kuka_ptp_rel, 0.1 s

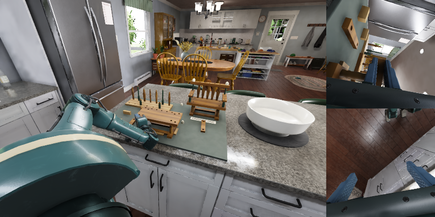R joints 153 64 -114 103 -56 115 -138, 337 -333 407, 0 0 -100, 0 100 0, 110. L joints 70 77 -114 94 -5 -96 44, 387 670 101, 24 97 1, -2 -1 100, 15. Torso joints 488. Base. Head 51 29. Camera 87 71 522, 55 68 -49, 77 -63 0

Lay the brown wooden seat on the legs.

R: PTP_REL {A1 -0.04, A2 -0.14, A3 0.01, A4 -0.04, A5 0.05, A6 -0.05, A7 0.06}
L: PTP_REL {A1 -0.12, A2 -0.17, A3 -0.03, A4 -0.35, A5 0.27, A6 0.41, A7 -0.39}
L: GRIP(0.0)
